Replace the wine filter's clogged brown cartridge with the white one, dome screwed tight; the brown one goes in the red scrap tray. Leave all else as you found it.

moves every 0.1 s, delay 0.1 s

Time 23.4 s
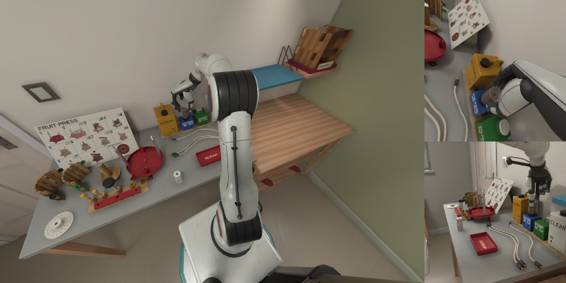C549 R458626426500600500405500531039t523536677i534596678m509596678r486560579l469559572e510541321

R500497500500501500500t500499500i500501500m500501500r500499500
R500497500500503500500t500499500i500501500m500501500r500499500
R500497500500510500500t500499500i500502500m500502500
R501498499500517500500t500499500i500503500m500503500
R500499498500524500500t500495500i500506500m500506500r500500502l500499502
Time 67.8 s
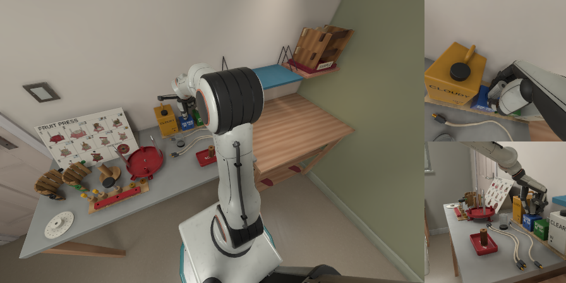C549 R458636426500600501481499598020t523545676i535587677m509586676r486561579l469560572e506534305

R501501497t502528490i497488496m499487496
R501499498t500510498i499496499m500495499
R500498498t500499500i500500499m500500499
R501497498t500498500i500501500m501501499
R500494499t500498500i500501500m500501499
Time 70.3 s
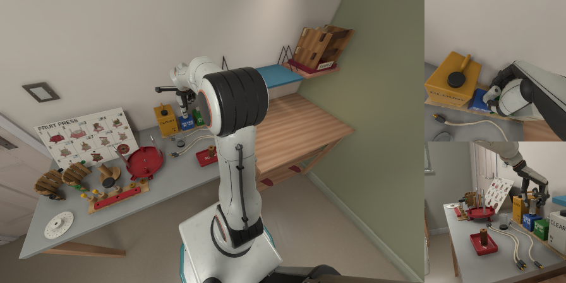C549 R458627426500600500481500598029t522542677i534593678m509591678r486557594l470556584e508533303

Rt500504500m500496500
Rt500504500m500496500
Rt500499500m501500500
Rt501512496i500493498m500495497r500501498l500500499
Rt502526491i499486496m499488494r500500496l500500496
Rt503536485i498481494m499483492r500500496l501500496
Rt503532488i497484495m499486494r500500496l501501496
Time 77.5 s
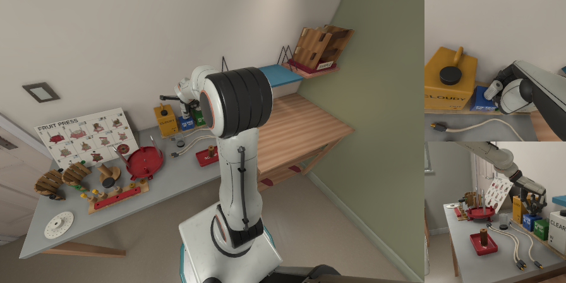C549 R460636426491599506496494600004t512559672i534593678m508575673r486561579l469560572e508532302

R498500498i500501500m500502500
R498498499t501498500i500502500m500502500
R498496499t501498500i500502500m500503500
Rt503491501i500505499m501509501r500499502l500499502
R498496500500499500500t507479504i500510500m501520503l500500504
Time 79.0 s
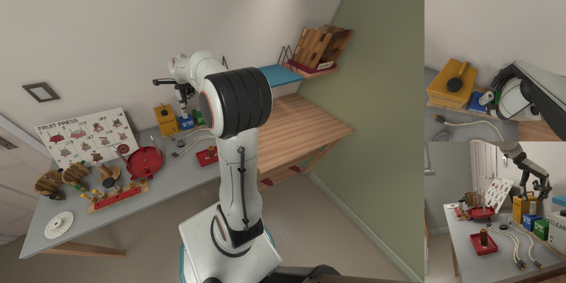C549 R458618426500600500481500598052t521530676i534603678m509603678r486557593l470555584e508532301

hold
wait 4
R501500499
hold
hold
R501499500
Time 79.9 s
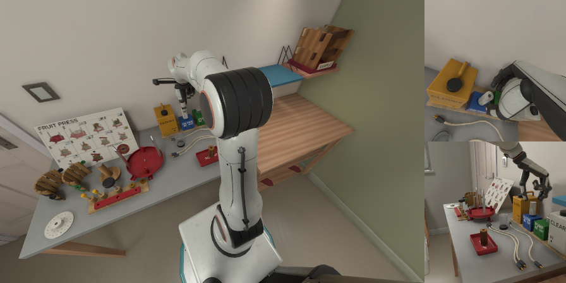C549 R458618426500600500481500598052t521530676i534603678m509603678r486557594l470555585e508532301

hold
Rt500504500i500495500m500495500
hold
Rt500504500i500495500m500495500
Rt500504500i500495500m500495500
Ri500495500m500495500
Rt500504500i500495500m500495500
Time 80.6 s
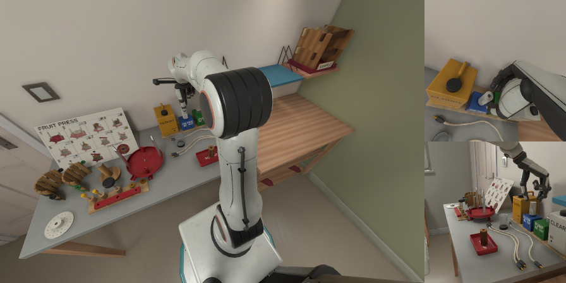C549 R458618426500600500481500598040t521535676i534596678m509596678r486557594l470555585e508532301

Rt500504500i500495500m500495500
Rt500504500i500495500m500495500
Rt500504500i500495500m500495500
Rt500504500i500495500m500495500
Rt500504500i500495500m500495500
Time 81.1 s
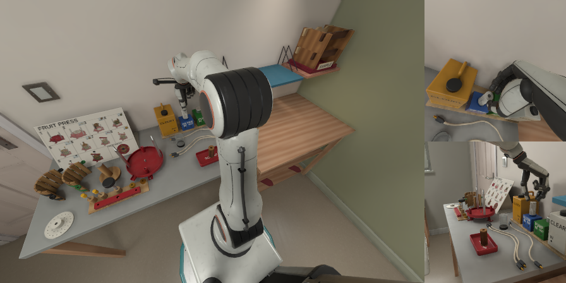C549 R458618426500600500481500598026t522541677i534588678m509588678r486557594l470555585e508532301

Rt500504500i500495500m500495500
Rt500504500i500495500m500495500
Rt500504500i500495500m500495500
Rt500505500i500495500m500495500
Rt500505500i500494500m500495500
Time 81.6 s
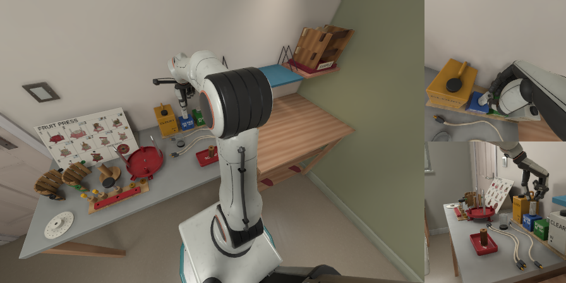C549 R458618426500600500481500598012t522547677i534580678m509580678r486557594l470555585e508532301

Rt500505500i500494500m500495500
Rt499505500m500496500
Rt499505500
Rt500505500
R500501499t500505500
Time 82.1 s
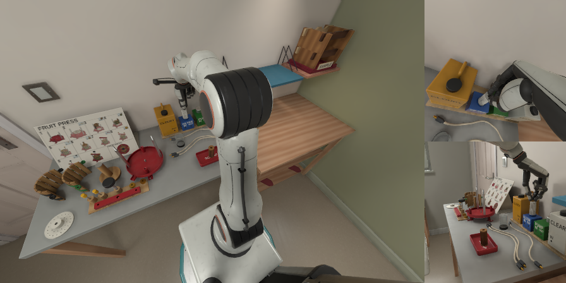C549 R458618426500600500481500598000t521555677i534574678m509574678r486557594l470555585e508532301

R499503499t500501500i500499500m500499500
R499505499t501506498i499496499m500496499r500500499l500501498
R500507498t501514495i498492497m499492496r500500496l500500496
R501509498t502523491i497487495m499489494l501500496
R502513497t503525490m499490494r500500496l501501496
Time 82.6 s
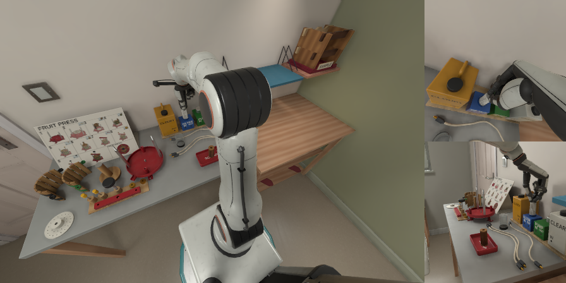C549 R458620426500600501481499598000t521557676i533570677m509570677r486557591l470556582e508532302

R502516497i497490496m499491495r500500496l501501496
R502520496r500500496
R503523496m499492496r500501496l500501497
R503526496r499501496l500501497
R503527497r499501496l500501497
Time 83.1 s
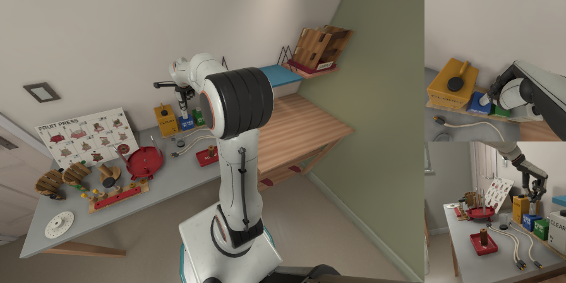C548 R458621427498600503481497598000t521557676i533569677m508569676r487557585l470557577e508532301

Rr499501496l500501497
hold
Rr500502498l500501498
Rl500501499
hold
Rr499502499
R504526496
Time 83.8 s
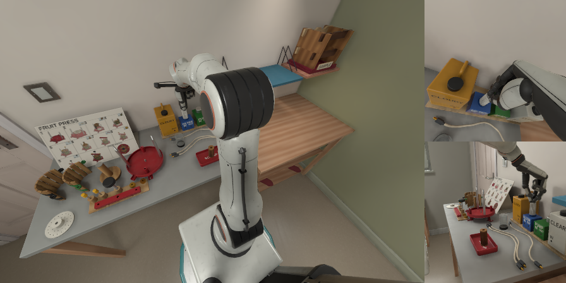C548 R458621427498600503481497598000t521557676i533569677m508568676r486559580l469559573e508532301

R504525496
R505524496
R506523496
hold
R504521497
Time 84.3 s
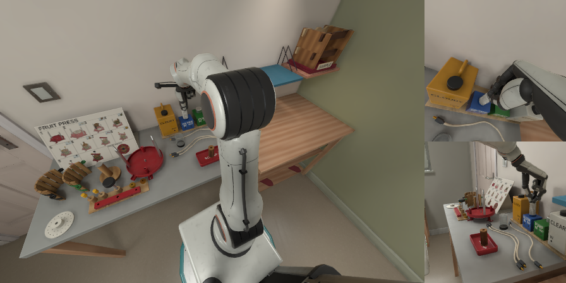C548 R459621426498600503481497598000t520557676i533567676m508569676r485561580l469559572e509532301

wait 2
R503520497
R503518497
R502514498
R502509498
R501502499
R501494499t503523491i498492497
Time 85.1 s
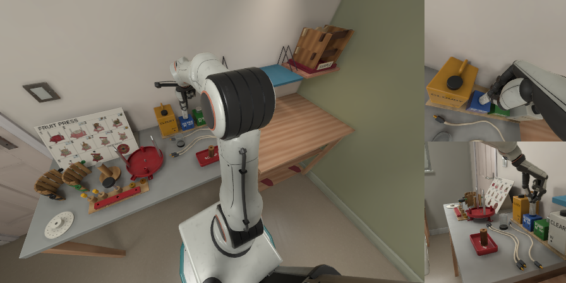C549 R459621425499600501481499598000t520558676i533568677m508569676r485561580l469559572e509532301

R500487496499498499500t502510496i500503500m500503499r500499502l501499502
R499482491500495500500t501484501i502522503m501518502r500499505l501498503
R498485484500491500500t502475501i501534501m501534502r501497512l501497510
R497490478500488500500t500467502i500526501m500528502
R496495472500485500500i499518498m500520500l501499506
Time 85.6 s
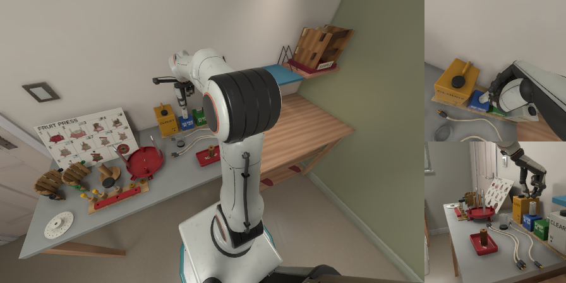C549 R458614420500600500471500596032t522541677i535595679m509595678r486558588l469556579e511530295

R496498469500484500500i499508499r500500503l500500503
R496500467499483501500l501500502
R496501467499482501500i500502500
R496503469499482501500
R495506471499483501500
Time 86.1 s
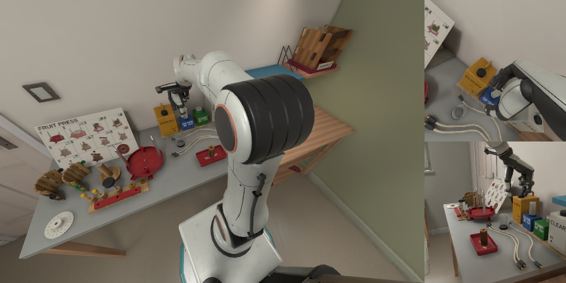C549 R455614403501600501442499582060t521526677i534607678m509607678r486557593l470556584e516528284

R496511473499483501500
R497516476499483501500
R498521481499484501500
R498525485498486500500
R499525489498489500500
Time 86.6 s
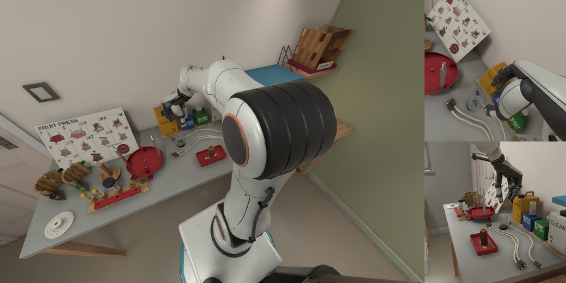C549 R453623391500600501420500559060t521526677i534607678m509607678r486557593l470556584e517528283

R500521494499493501500
R501515496500497501500
R500510498500499500500
R500504499
hold
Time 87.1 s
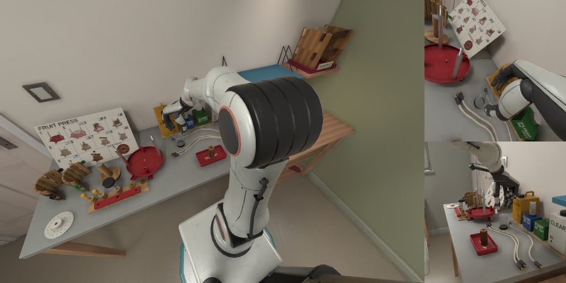C549 R453632388500600500414500552060t521526677i534607678m509607678r486557593l470556584e516528285

hold
R501502500
R501506500
R501512499
R500517499
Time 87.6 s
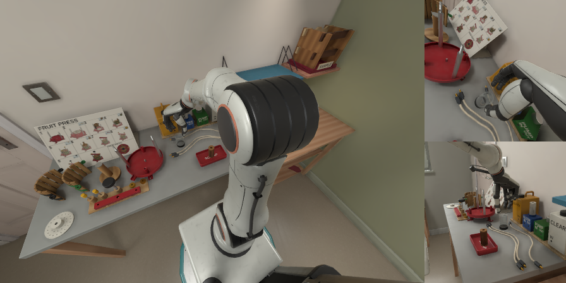C549 R453635388500600500414500552060t521526677i534607678m509607678r486557593l470556584e515529287

R500521500
R501522500t500504500i500498500m500497500
R501519499t500506500i500495500m500495500
R501514499t500506500m500495500
R501508499t500505500i500495500m500495500
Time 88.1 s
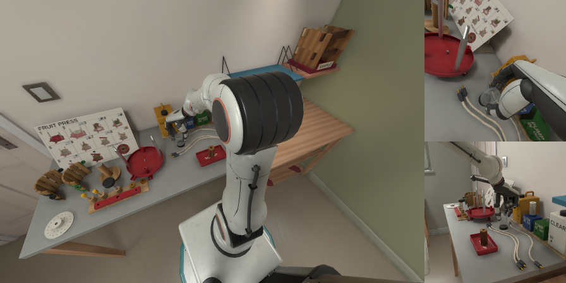C549 R453646388500600500414500552049t522532677i534602678m509602678r486557593l470556584e514529291

R501504500t500505500i500495500m500495500
R500501500t500505500m500495500
Rt500505500i500495500m500495500
Rt500500499i500495500m500500499
Rt500505499i500499500m500498499
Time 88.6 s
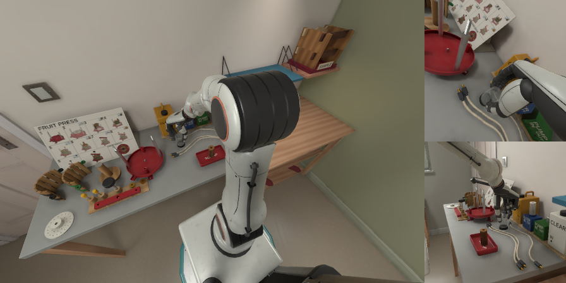C549 R453647388500600500414500552041t522535677i534597678m509598678r486557593l470556584e513529292

Rt501515497i499496499m500494498r500500497l500500498
Rt502524494i498492497m500490497r500500496l500500496
Rt502526493i498488497m499488496r500500496l501500496
Rr500500496l501501496
Rm500487496r499500496l501501497
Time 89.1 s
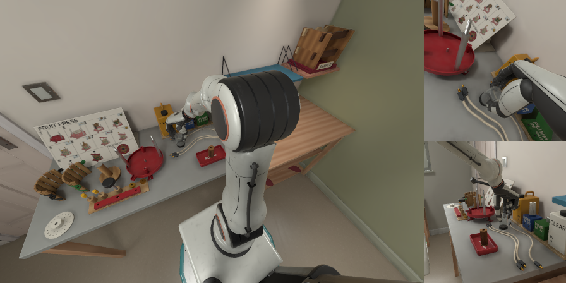C549 R453647388500600500414500552038t522538676i534597678m508597678r486557589l470556580e513529292

Rm500487496r499500496l500501497
Rr500501496l500501497
R501495499
R501489499r500501496l500501497
R500478500
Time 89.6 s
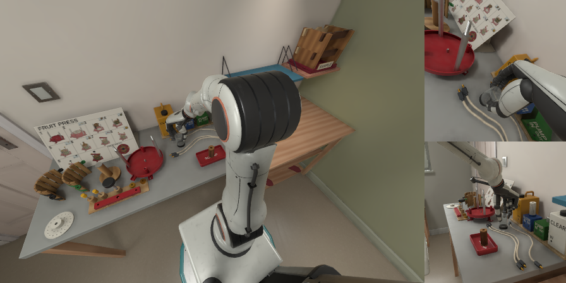C549 R453645388500600500414500552038t522538676i534597678m509597678r486558583l470558575e514529291

R500470500r499501497l500501497
R501462501500499500500
R501457504500498500500t501524493r500502498
R501452509499496500500
R502452512499494500500
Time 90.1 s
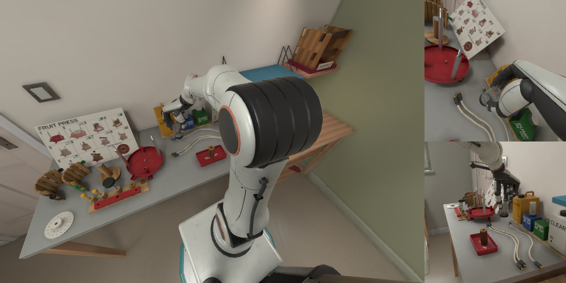C549 R453623390500600500413500549038t522538676i534597678m509597678r486560580l469559572e516528285

R503453517499493500500
R504454521500493500500
R505464528500493500500
R506474535499492500500
R506487540499493500500
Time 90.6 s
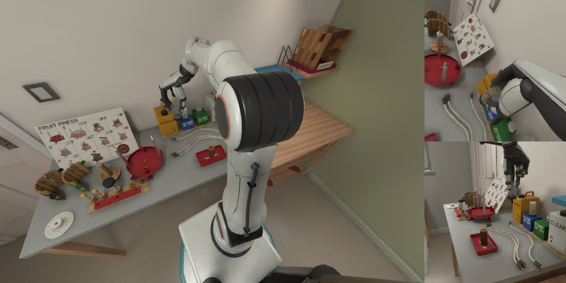C549 R455602404500600500407500536038t522538676i534597678m509597678r486560579l469559572e514530297

R506496543500495500500
R506502542
R506506536500499501500
R505508525
R504508517501500500500
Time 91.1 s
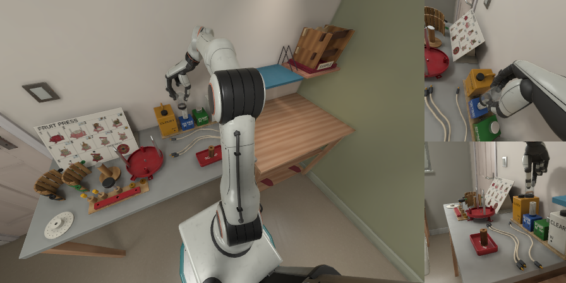C549 R458603423500600499405500531038t522538676i534597678m509597678r486560579l469559572e511539317

R502507508
R500505502
R500502500
hold
hold
